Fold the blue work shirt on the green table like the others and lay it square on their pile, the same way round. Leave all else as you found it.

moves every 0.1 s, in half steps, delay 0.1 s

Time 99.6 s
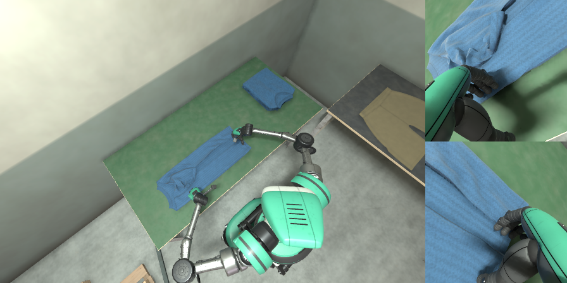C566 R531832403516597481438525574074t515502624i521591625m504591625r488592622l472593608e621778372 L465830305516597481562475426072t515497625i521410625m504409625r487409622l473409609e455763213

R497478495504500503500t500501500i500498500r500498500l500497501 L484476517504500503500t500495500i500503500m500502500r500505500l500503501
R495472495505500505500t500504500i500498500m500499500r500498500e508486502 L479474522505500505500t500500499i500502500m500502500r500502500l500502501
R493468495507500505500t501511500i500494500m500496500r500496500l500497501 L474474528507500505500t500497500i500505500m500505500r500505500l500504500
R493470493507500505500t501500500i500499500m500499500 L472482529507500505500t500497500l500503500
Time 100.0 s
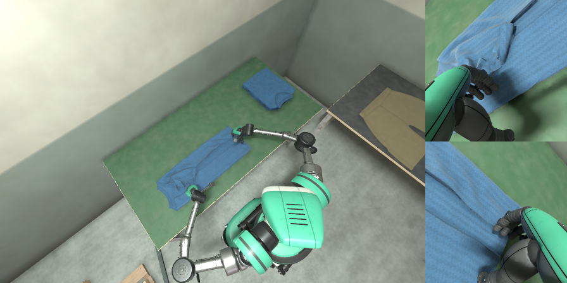C566 R530827402513598485437520575064t515509625i521587625m504589625r488589622l472590609e623775372 L460824310513598485563480425065t515493624i521414625m504413625r487414622l473412610e455761215

R491472492507500505500t500506500i500495500m500497500r500496500l501496500 L472492531509500508500t500494500i500502500m500501500r500505500l500504499
R489472492509500508500t499499500i500498500r500498500l501497500 L469496533511500508500t501486499i500506500m500502500l499501499
R487472491511500508500t500503500m500499500r500496500l500496500 L469498535511500508500t500497500i500505500m500505500r500504500l499498499e497496516
R487474491511500508500t500511499i500495500m500496500 L466502536510500510500t500499500l499501499
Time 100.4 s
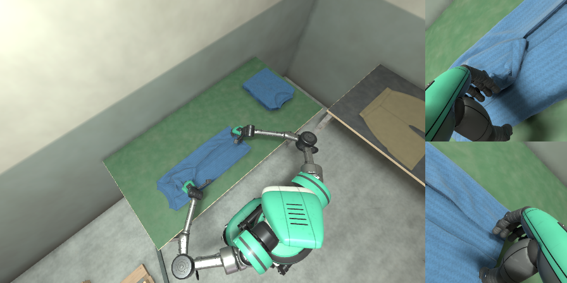C566 R527821400508599492436511576059t515511625i521583625m504586625r488584622l473585609e624774372 L453823317508599491564488424049t516483624i521420625m504417625r487419622l473416610e454761218

R485476491510500510500t500503500i500496500m500495500r500496500l500497500 L466502536510500510500t499501500i500502500m500505500r500503500l500503500
R485478491509500508500m500495500 L467504534511500508500t500494500i500503500m500501500r500502500l500504500
R483480493507500507500m500496500r500498500 L469502535509500508500t501487498i500506499m500502499r500502500
R483482493505500505500 L469504533507500505500t500499500i500502500m500501500l500502500
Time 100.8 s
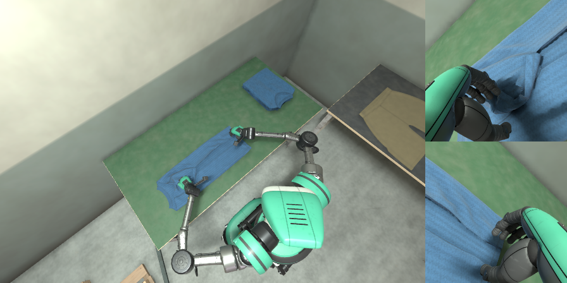C566 R524816399501600498436502577050t515515625i521580625m504580625r488581622l473582609e624774372 L446824326502600498564497423041t515479624i521424625m504421625r487422622l472420610e453762223

R483486493504500503500 L472510529t500505500i500499500m500502500
R481488494 L475522526502500502500t499507501
R479490494 L482534521
R480490496 L489536512e499506514
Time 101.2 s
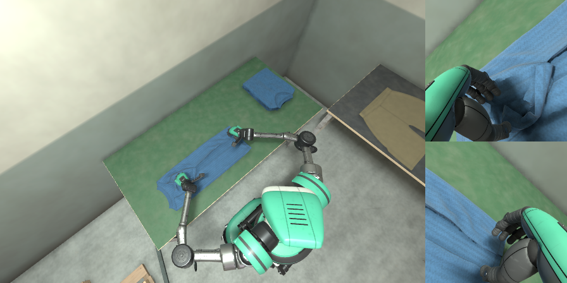C566 R519813398500600500436500577050t515514625i521580625m504579625r488580622l473582609e620774372 L440829331500600499564499423045t515483624i521424625m504423625r488422622l472421609e453764228

R482490497 L495532503
R489492496 L500524500
R493494497 L502518498
R496498497 L500508500
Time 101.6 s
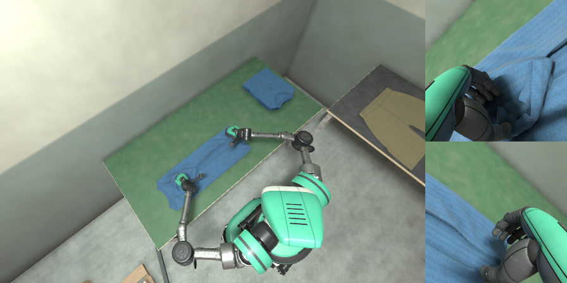C566 R516812397500600500436500577050t515514625i521580625m504579625r488580622l473582609e617774373 L440834332500600500564500423045t515484624i521423625m504423625r488422622l472421609e453766230

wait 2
R500500500
Lt500497500i500502500m500502500r500502500l500502500
L502500498t501492499i500504500r500506500l500506500
L503500496t501483497i500508499m500504499
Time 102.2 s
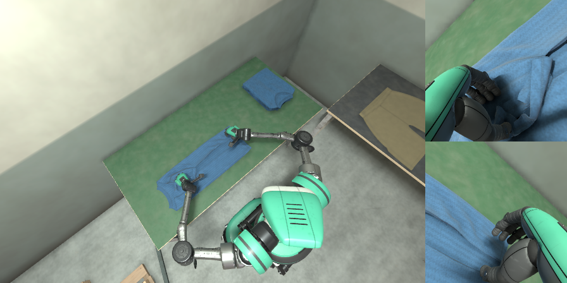C566 R516812397500600500436500577050t515514625i521580625m504579625r488580622l473582609e617774373 L440835332500600500564500423042t515482624i521425625m504424625r488424622l472422609e453766230

Lt502475494i500512498m500507499r500505500l500505500
L503498496t502479494i500512497m500508498r500504500l500504500
Lt501486496i500509498m500507499r500505500l500505500
L503498496t500496499m500505499r500506500l500505500
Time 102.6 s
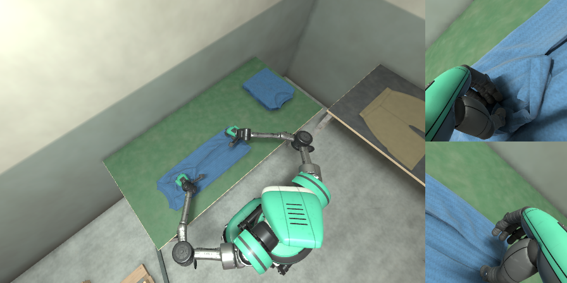C566 R516812397500600500436500577050t515514625i521580625m504579625r488580622l473582609e617774373 L440835331500600500564500423006t517457619i521438623m504432624r488431622l472429609e453766229

Lt499501502i500502501r500506500l500505500
L503500496t499503502m500503501r500505500l500504500
L503500496r500504500l500504500
L503500496t500499500i500502500m500503500r500503500l500504500
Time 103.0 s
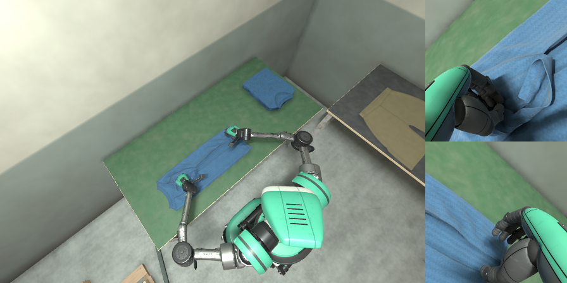C566 R516812397500600500436500577050t515514625i521580625m504579625r488580622l473582609e617774373 L441835331500600500564500423002t517456620i521441623m504437624r488438622l472435609e453766229

Li500503500m500503500r500503500
L502498498t500501501i500501500m500502500l500502500
Lt499504502r500502500l500502500
L500498498t499505503i500498501r500502500l500502500
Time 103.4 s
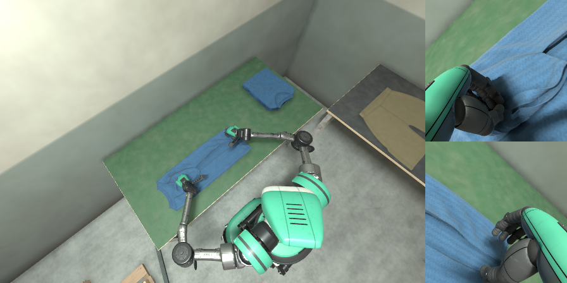C566 R516812397500600500436500577050t515514625i521580625m504579625r488580622l473582609e617774373 L441835330500600500564500423000t516457620i521443623m504440624r488441622l472439610e453766228

Lt499505502m500499501
L500500500t500504502r500502500l500502500
Lt500503501m500500501
hold
Lt500502500r500501500l501501500
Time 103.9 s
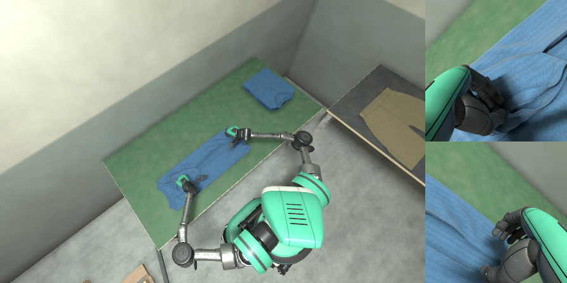C566 R516812397500600500436500577050t515514625i521580625m504579625r488580622l473582609e617774373 L441835330500600500564500423009t515464624i521441625m504439625r488444622l472442610e453766228

hold
Lt500498499i500501500m500501499
L502500498t501493498i500503499m500502499
L503500496t501488497i500506499m500504499
Li500505499
Lr500501500l500501500
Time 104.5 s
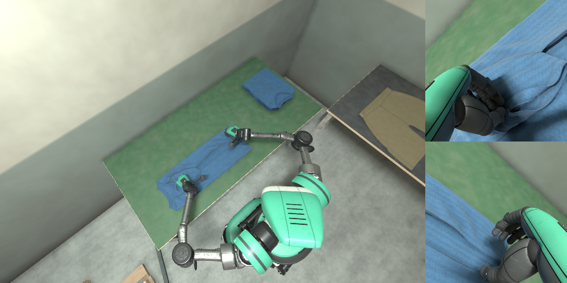C566 R516812397500600500436500577050t515514625i521580625m504579625r488580622l473582609e617774373 L441835330500600500564500423000t516456621i521445624m504442624r488445622l473442610e453766228

Lt500496499i500504499m500502500r500502500l500502500
hold
Lt501495498m500502499r500502500l500502500
Li499505498m500502499
hold
L503498496502500500500
L509496487506500503500
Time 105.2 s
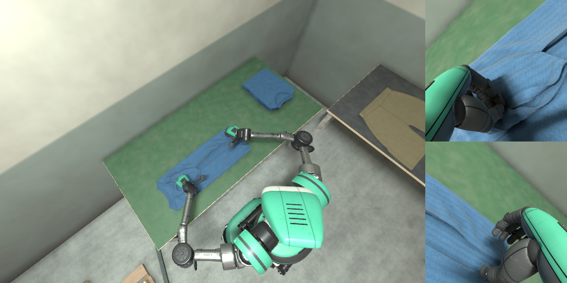C566 R516812397500600500436500577050t515514625i521580625m504579625r488580622l473582609e617774373 L441835330500600500564500423000t516454621i521445624m504444624r488447622l473445610e453766227

L514494480509500508500
L514494478511500508500
L514494478509500508500
L514494478509500508500
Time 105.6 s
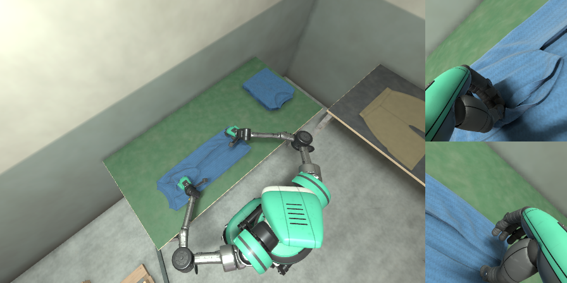C566 R516812397500600500436500577050t515514625i521580625m504579625r488580622l473582609e617774373 L444834326495600506564508424000t516455621i521445624m504444624r488447622l473445610e454767221

L514496478509500508500
L515498476507500505500
L515500476507500505500
L515502476507502505500
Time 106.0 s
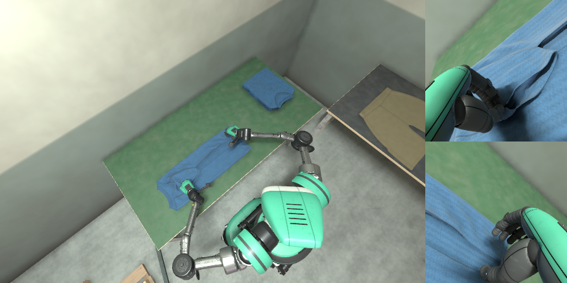C566 R516812397500600500436500577050t515514625i521580625m504579625r488580622l473582609e617774373 L447833322490599512564516425000t516455621i521445624m504444624r488447622l473445610e455768214

L515504476505502505500
L515504476505500505500
L515502476505500505500
L515502476505500505500
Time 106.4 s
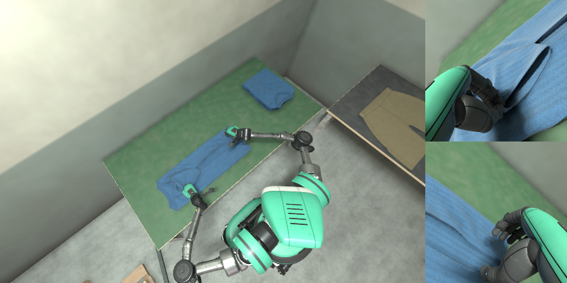C566 R516812397500600500436500577050t515514625i521580625m504579625r488580622l473582609e617774373 L450834317485597517562522425000t516454621i521445624m504445624r488447622l473445610e457768208

L514502480506500503500
hold
hold
L500500500
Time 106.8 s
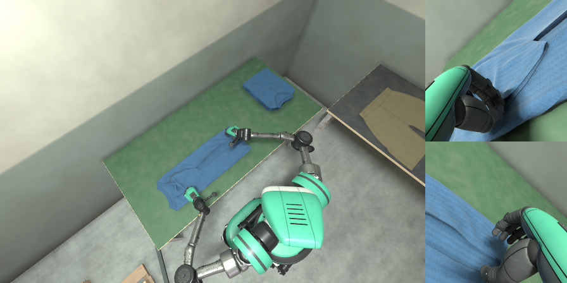C566 R516812397500600500436500577050t515514625i521580625m504579625r488580622l473582609e617774373 L452834314484597520562526426000t515454621i521445624m504445624r488447622l473445610e458768205

Lt500505503i500500501m500501501r500504500l500505500
Lt500504503i500501501m500502501r500506500l500506500
Lt500502503i500503501
Lt500498501i500504500m500504501
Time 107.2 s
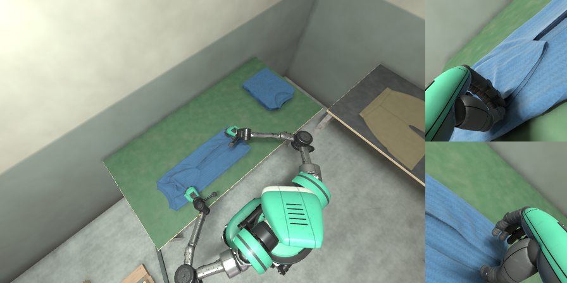C566 R516812397500600500436500577050t515514625i521580625m504579625r488580622l473582609e617774373 L452834314484597520562526426000t515459624i521446626m504447625r487453622l472451610e458768205

Lt500495500i500506500m500504501
Lt500505499i500497499m500495500r500490500l500490500
L502498498498500500500i500495500m500493500
L505496497498500498500t500503500i500498500m500497500r500494500l500495500
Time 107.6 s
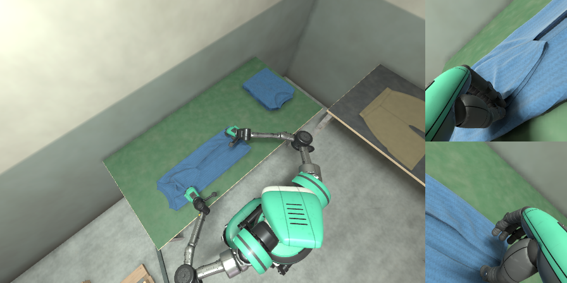C566 R516812397500600500436500577050t515514625i521580625m504579625r488580622l473582609e617774373 L452834313484597519562525426001t515461624i521445625m504445625r487446622l473444610e458768205

L505494495498500498500t500505500i500495500m500495500r500494500l500494500
L503494494496500497500t500505500r500495500l500494500
L503494496t500506500i500494500m500494500r500493500l500494500
L503494496498500498500t500503500i500498500m500498500r500498500
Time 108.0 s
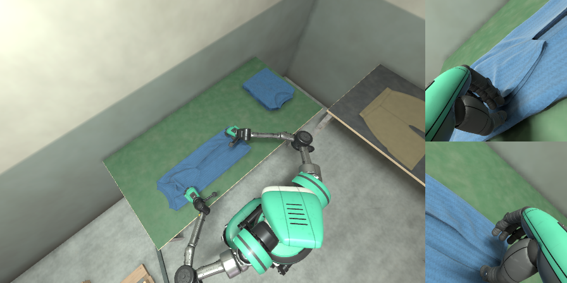C566 R516812397500600500436500577050t515514625i521580625m504579625r488580622l473582609e617774373 L453833312485597518562523425012t515467624i521440625m504439625r487439622l472437610e458768205

L503494496496500497500t500505500i500495500m500495500r500495500l500495500
L501490494496500497500t500503500i500497500m500497500r500497500l500496500
L498478491494500497500t500506500i500494500m500494500r500494500l500494500
L494468489493500495500t500503500i500497500m500497500r500497500l500497500
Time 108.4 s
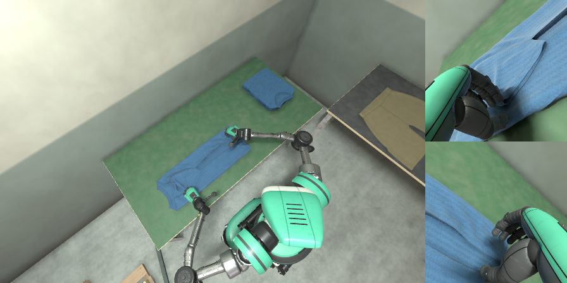C566 R516812397500600500436500577050t515514625i521580625m504579625r488580622l473582609e617774373 L453830311488598515563519425021t515471624i521435625m504435625r487434622l472432610e458767203

L492464486493500493500t500507500i500493500m500493500r500493500l500494500
L491468486493500495500t500503500i500497500m500497500r500497500l500498500
L483476484494500497500t501506500i500495500m500495500r500495500l500495500
L479484484496500497500t501503500i500498500m500498500r500498500
